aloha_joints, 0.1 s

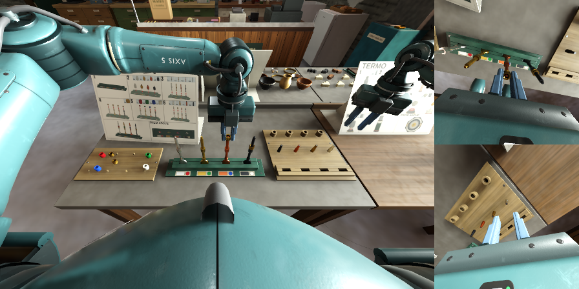R joints 87 69 -82 81 -92 95 -138, 477 -468 160, 0 0 -100, -50 -86 0, 28. L joints 103 10 -98 95 -77 84 -96, 405 -33 176, 0 0 -100, 1 -100 0, 16. Torso joints 368. Base. Head 0 50. Camera 106 0 492, 64 0 -77, 0 -100 0
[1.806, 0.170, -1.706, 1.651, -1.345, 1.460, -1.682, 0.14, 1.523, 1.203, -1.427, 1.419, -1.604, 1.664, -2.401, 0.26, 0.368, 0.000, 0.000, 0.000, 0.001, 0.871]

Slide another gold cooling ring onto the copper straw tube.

[1.796, 0.170, -1.714, 1.653, -1.355, 1.450, -1.681, 0.09, 1.523, 1.202, -1.427, 1.419, -1.604, 1.664, -2.401, 0.26, 0.368, 0.000, 0.000, 0.000, 0.001, 0.871]
